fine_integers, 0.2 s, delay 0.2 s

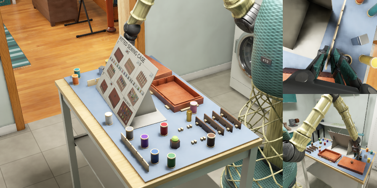R 627 -572 58, 29 -6 -96, -16 -99 1, 18. Base. Camera 1631 1027 1032, -49 -70 -51, -81 59 -3
62672,-57218,5825,30596,-2488,4621,1786,0,0,0

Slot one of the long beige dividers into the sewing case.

62615,-57220,4317,30601,-2489,4618,1786,15,0,1
